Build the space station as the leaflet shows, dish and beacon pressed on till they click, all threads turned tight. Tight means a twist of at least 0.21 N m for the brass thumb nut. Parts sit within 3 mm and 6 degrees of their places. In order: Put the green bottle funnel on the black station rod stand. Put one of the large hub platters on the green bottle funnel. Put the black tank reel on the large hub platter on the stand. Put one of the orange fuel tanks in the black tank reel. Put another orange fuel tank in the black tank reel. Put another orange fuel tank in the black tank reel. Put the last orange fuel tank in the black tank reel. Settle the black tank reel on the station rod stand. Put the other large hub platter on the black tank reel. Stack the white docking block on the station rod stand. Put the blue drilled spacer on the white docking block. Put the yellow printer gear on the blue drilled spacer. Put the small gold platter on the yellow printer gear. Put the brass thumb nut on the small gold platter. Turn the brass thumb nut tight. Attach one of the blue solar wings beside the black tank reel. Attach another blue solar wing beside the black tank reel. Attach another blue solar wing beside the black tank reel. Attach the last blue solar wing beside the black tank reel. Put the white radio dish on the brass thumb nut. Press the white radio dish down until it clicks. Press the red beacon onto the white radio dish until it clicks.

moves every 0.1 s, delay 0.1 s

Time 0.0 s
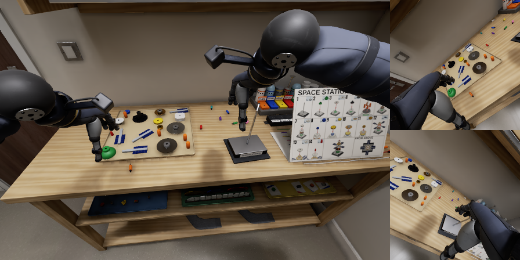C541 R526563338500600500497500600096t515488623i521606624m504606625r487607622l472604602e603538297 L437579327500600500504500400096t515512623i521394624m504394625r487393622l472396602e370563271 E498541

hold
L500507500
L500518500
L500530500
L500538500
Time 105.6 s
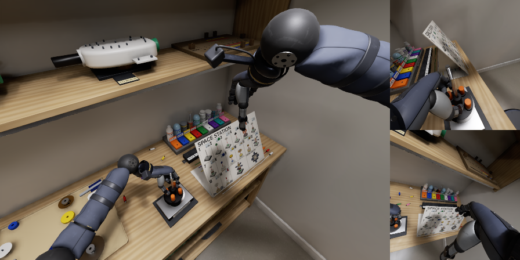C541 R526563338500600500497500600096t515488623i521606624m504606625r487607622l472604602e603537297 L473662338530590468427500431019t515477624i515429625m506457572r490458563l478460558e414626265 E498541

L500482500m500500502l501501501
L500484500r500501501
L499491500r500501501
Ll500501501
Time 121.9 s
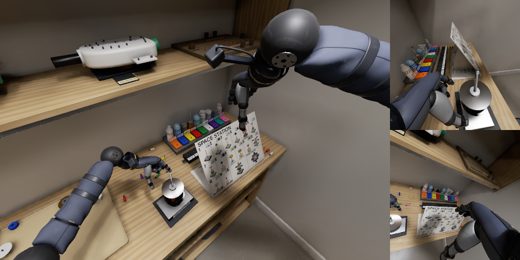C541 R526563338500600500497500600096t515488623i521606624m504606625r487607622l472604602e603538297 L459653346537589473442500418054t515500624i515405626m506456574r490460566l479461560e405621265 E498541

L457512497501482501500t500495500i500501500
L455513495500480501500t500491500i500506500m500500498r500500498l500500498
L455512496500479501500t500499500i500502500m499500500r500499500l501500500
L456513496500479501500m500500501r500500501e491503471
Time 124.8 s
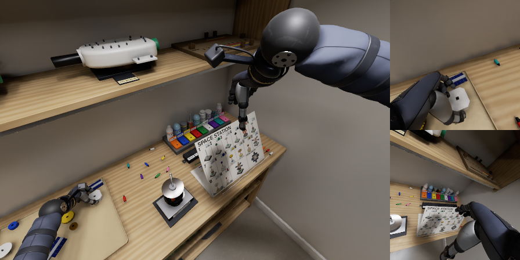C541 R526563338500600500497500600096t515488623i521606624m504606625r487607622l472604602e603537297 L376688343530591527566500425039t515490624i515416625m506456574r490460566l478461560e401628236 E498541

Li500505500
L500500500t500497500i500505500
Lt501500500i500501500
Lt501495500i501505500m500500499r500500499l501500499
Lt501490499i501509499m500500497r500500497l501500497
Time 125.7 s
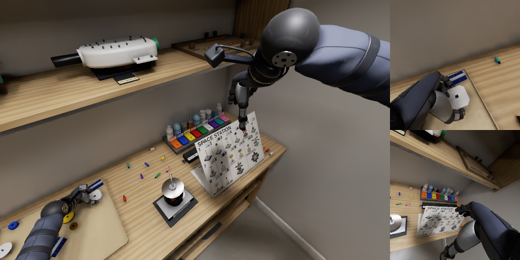C541 R526563338500600500497500600096t515488623i521606624m504606625r487607622l472604602e603537297 L376689342530591527566500425032t515486624i515421625m506456571r490460563l479461557e402628236 E498541

L501483499m500500497r500500497l500500498
L505477500500502500500m500500497r500500497l500500498
L511474500500506500500
L522472502500513500500m500500497r500499498l500499498
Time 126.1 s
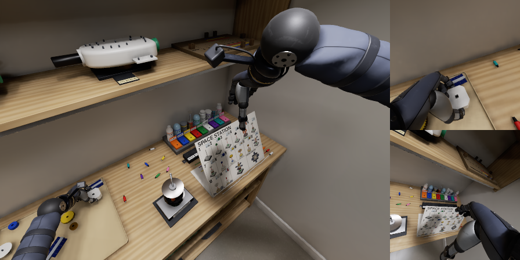C541 R526563338500600500497500600096t515488623i521606624m504606625r487607622l472604602e603537297 L377683342530592526565500424032t515485624i515421625m506456567r490460560l479461554e401628235 E498541

L534473502500519500500
L540473502500522499500m500500497r499499498
L542472502500523499500
L543470503500524499500m500499498r500499499l500499499
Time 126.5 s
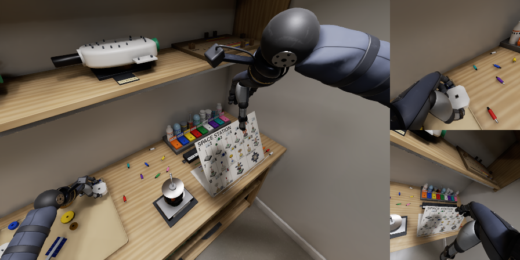C541 R526563338500600500497500600096t515488623i521606624m504606625r487607622l472604602e603537297 L390671343536592518545500411032t515485624i515421625m506456564r490459557l479460552e395624233 E498541

L544470503500524500500
L544471503500524500500
L543471503500524499500r499498499
L543470504500524499500
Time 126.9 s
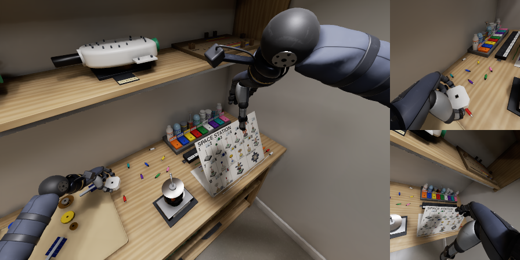C541 R526563338500600500497500600096t515488623i521606624m504606625r487607622l472604602e603537297 L409659343540592505511500401032t515485624i515421625m506455562r490459557l478459551e390620237 E498541

L543470504500524499500
L544471503499524499500
L545471503500523499500e509496533
L545471503500523500500e512497534
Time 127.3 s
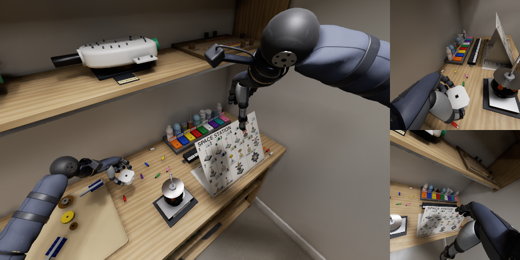C541 R526563338500600500497500600096t515488623i521606624m504606625r487607622l472604602e603537297 L427646344539591490476500403032t515485624i515421625m506455562r490457556l478459551e389617249 E498541

L544472502500523500500
L542475501500521499500
L539478500499518499500
L535481498499516500500
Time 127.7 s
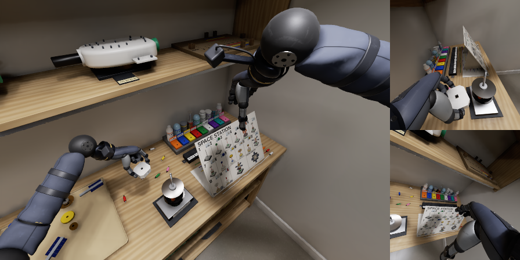C541 R526563338500600500497500600096t515488623i521606624m504606625r487607622l472604602e603537297 L446635345534591477445500417032t515485624i515421625m506455562r490457556l478459551e394615264 E498541

L532484497500513500500
L528489496500510500500
L522493495500507499500
L512497497
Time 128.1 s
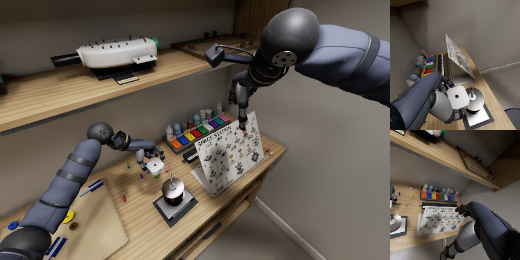C541 R526563338500600500497500600096t515488623i521606624m504606625r487607622l472604602e603537297 L460628343528591470429499429032t515485624i515421625m506455562r490457556l478459551e400613273 E498541

L504499499
hold
Lt502488499
hold
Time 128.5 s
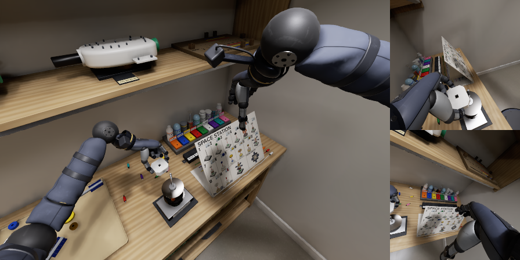C541 R526563338500600500496500600096t515488623i521606624m504606625r487607622l472604602e603537297 L463627342528591470427500431032t515485624i515421625m506455562r490457556l478459551e402613275 E498541

hold
L510500495
L521501491500499501500
L524502490499499501500
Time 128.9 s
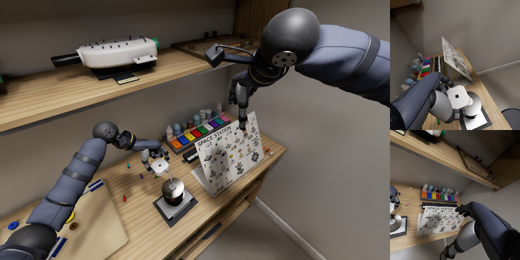C541 R526563338500600500497500600096t515488623i521606624m504606625r487607622l472604602e603537297 L465627342528591470427500431032t516485625i515421625m506455562r490457556l478459551e402613274 E498541

L521502491
L513502494
L505502497
L500503500500499500500
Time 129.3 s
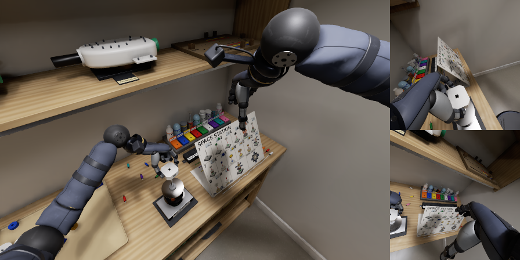C541 R526563338500600500497500600096t515488623i521606624m504606625r487607622l472604602e603537297 L473628338528591469428499431032t516485625i515421625m506455562r490457556l478459551e405616274 E498541

L499505500
L499506500
L500505500
L500503500
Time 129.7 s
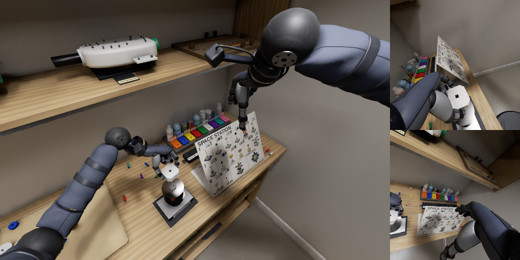C541 R526563338500600500497500600096t515488623i521606624m504606625r487607622l472604602e603537297 L473630338528591469428499430032t516485625i515421625m506455562r490457556l478459551e406616273 E498541

hold
hold
hold
L500505500t500488498
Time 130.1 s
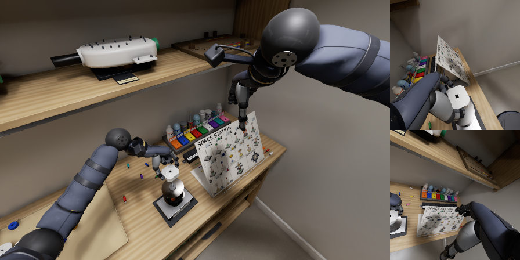C541 R526563338500600500497500600096t515488623i521606624m504606625r487607622l472604602e603537297 L473631338528591469428499430032t516485625i515421625m506455562r490457556l478459551e406617273 E498541

L500511500
L500514499
L500514500
L500511500
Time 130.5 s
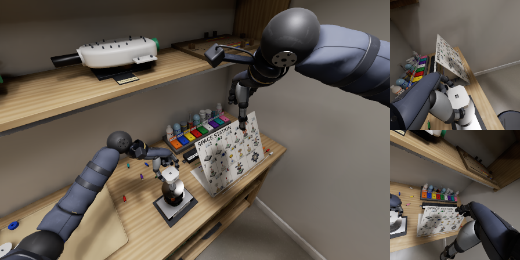C541 R526563338500600500497500600096t515488623i521606624m504606625r487607622l472604602e603537297 L473635338528591469428498430032t515485624i515421625m506455562r490457556l478459551e406618272 E498541

L500507500
hold
L500501499
hold
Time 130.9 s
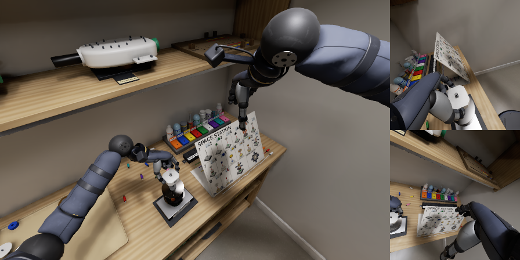C541 R526563338500600500497500600096t515488623i521606624m504606625r487607622l472604602e603537297 L473638338528591469428498430032t515485624i515421625m506455562r490457556l478459551e406618271 E498541

L500500500
L500501500
L500508500
L500516500
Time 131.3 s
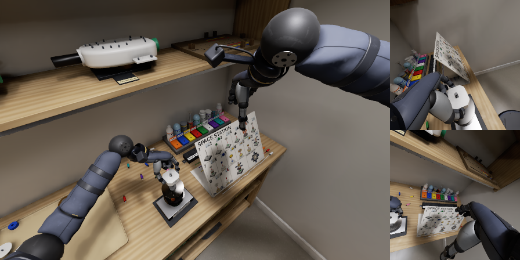C541 R526563338500600500497500600096t515488623i521606624m504606625r487607622l472604602e603537297 L473639338528591469428499430032t515485624i515421625m506455562r490457556l478459551e406619271 E498541

L500521500500501500500
L500522500
L500519500
L500515499
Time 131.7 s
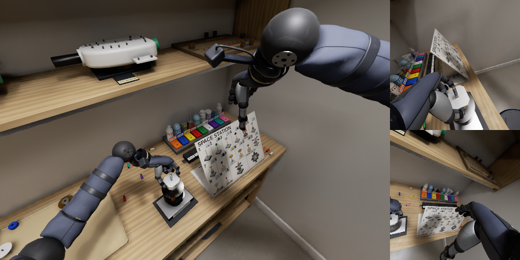C541 R526563338500600500497500600096t515488623i521606624m504606625r487607622l472604602e603537297 L473647338528591469428498431032t515485624i515421625m506455562r490457556l478459551e407620269 E498541

L500511500
L500508500t500491499i501509499
L500505500t500497500i500503500
Lt500501500i500499500
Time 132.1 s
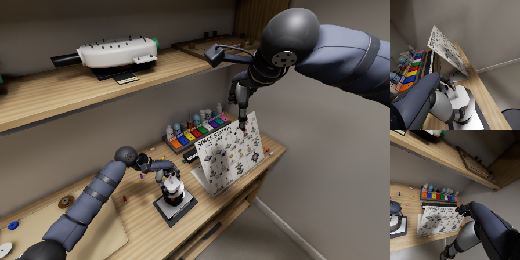C541 R526563338500600500497500600096t515488623i521606624m504606625r487607622l472604602e603537297 L473652338528591469428499431032t515485624i515421625m506455562r490457556l478459551e408622267 E498541

Lt500502500i500498500
Lt500503500i500497500
Lt500504500i500496500
Lt500507500i500494500m500501505r500502504l500500503
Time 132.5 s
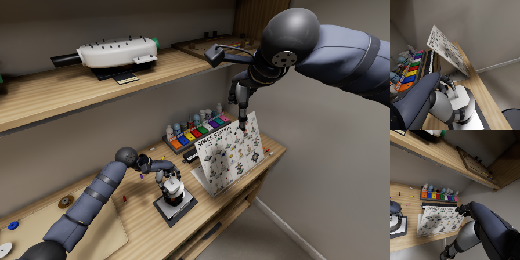C541 R526563338500600500497500600096t515488623i521606624m504606625r487607622l472604602e603537297 L473653338528591469428499431037t515488624i515418626m506455562r490457556l478459551e408622267 E498541

Lm500502507r500501504l500501503
Lm500502508r500502507l501502506
Lt500501500m500500506
L500498500m500499505r500500503l500500503
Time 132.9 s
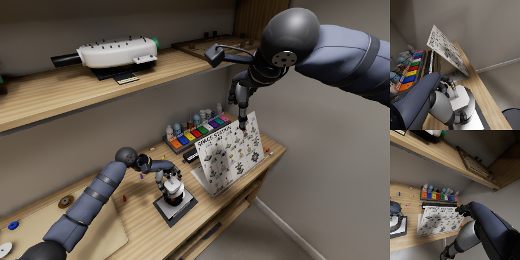C541 R526563338500600500497500600096t515488623i521606624m504606625r487607622l472604602e603537297 L473653338528591469428499431044t515494624i515413625m506457570r490459562l478460556e408622267 E498541

L500491500r500500502l500500502
L500484500m500500502r500500502
L500483499
L500485500r500500502l501500501
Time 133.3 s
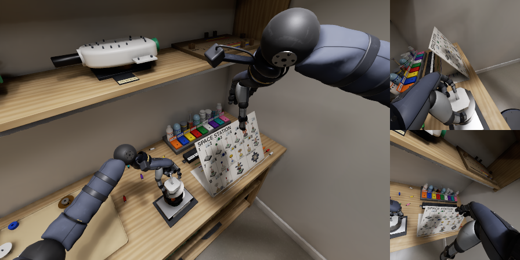C541 R526563338500600500497500600096t515488623i521606624m504606625r487607622l472604602e603537297 L473648338528591469428499431045t515494624i515412625m506456574r490459565l478461559e407621268 E498541

L500490500
hold
hold
hold
L493495507
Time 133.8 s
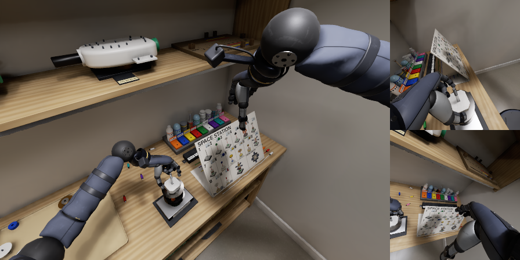C541 R526563338500600500497500600096t515488623i521606624m504606625r487607622l472604602e603537297 L473645338528591469428499431045t515494624i515412625m506457574r490459566l479461559e407620269 E498541

L486491513
L479491510502501502500
L474495499504502504500
L472500480507503506500
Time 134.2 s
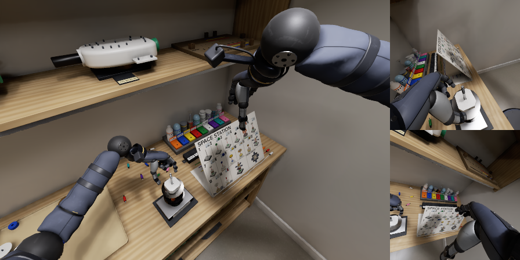C541 R526563338500600500497500600096t515488623i521606624m504606625r487607622l472604602e603537297 L468642342527592470428498431045t515494624i515412625m506457574r490459566l479461560e405617271 E498541

L475505462510503508500
L483508452511504508500
L492509449510504508500e478502453
L504515451509503507500
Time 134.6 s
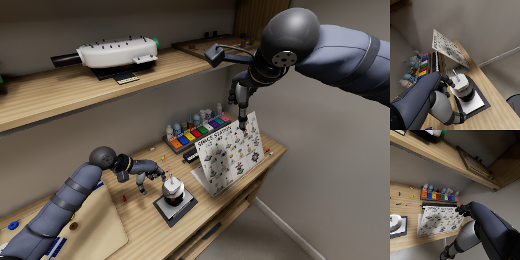C541 R526563338500600500496500600096t515488623i521606624m504606625r487607622l472604602e603537297 L457644329515597482425500434045t515494624i515412625m506457574r490459566l479461560e393617257 E498541

L513520454508503507500
L517521456507503506500
L518519458506503505500
L514515465505502504500
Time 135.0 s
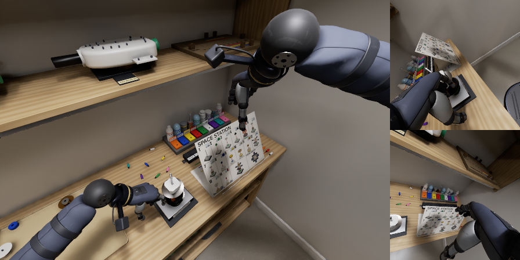C541 R526563338500600500497500600096t515488623i521606624m504606625r487607622l472604602e603538297 L461652309505600494422500438045t515494624i515412625m506457574r490459566l479461560e389619238 E498541

L510509475504501503500
L505504487
hold
L500501501500500500500
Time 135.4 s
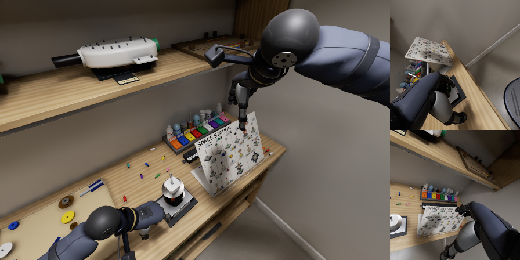C541 R526563338500600500497500600096t515488623i521606624m504606625r487607622l472604602e603538298 L465656298500600500420500439045t515494624i515412625m506457574r490459566l479461560e390620230 E498541

hold
hold
hold
B500500495
